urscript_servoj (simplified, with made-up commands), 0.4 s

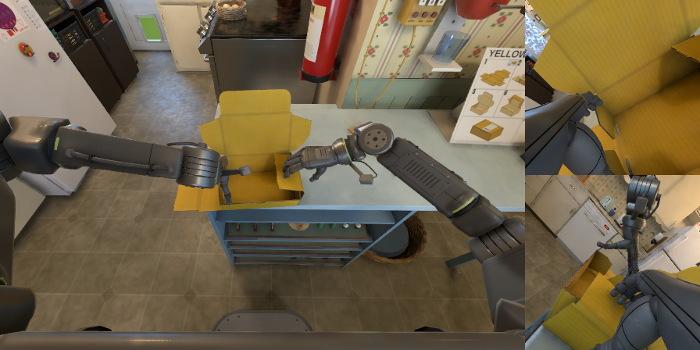R joints 44 48 -49 103 104 -60 -60, 488 -102 883, 9 32 -94, -3 95 32, 68, tips 12 0 105, 18 82 105, 3 79 105, -10 78 102, -23 78 91. L joints 96 40 -114 127 45 -73 113, 472 96 873, -4 -15 -99, -98 -20 7, 81, tips 13 31 89, 18 -110 89, 3 -113 89, -11 -111 88, -26 -106 69. Torso joints 679. Base. Head 0 52. Camera 147 0 1342, 60 0 -80, 0 -100 0
right: servoj([0.7614, 0.8387, -0.8487, 1.7990, 1.8108, -1.0444, -1.0465])
right: rq_move(41)
right: set_thumb([0.012, 0.000, 0.105])
right: set_index([0.018, 0.082, 0.105])
right: set_middle([0.003, 0.079, 0.105])
right: set_ring([-0.010, 0.078, 0.102])
right: set_little([-0.023, 0.078, 0.091])
left: servoj([1.6751, 0.7009, -1.9855, 2.2115, 0.7886, -1.2743, 1.9763])
left: rq_move(0)
left: set_thumb([0.013, 0.031, 0.089])
left: set_index([0.018, -0.110, 0.089])
left: set_middle([0.003, -0.113, 0.089])
left: set_ring([-0.011, -0.111, 0.088])
left: set_little([-0.026, -0.106, 0.069])
set_torso([0.679])
set_base([0.000, 0.000, 0.0000])
set_head([0.0017, 0.9086])

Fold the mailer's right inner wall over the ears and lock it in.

right: servoj([0.7030, 0.8603, -0.7896, 1.7605, 1.9137, -1.0458, -1.1574])
right: rq_move(4)
right: set_thumb([0.012, -0.006, 0.105])
right: set_index([0.017, 0.085, 0.106])
right: set_middle([0.004, 0.086, 0.105])
right: set_ring([-0.010, 0.085, 0.102])
right: set_little([-0.024, 0.083, 0.088])
left: servoj([1.6569, 0.6889, -2.0226, 2.2343, 0.7035, -1.2929, 2.0364])
left: set_middle([0.004, -0.110, 0.091])
left: set_little([-0.026, -0.105, 0.070])
set_torso([0.683])
set_base([0.000, 0.000, -0.0001])
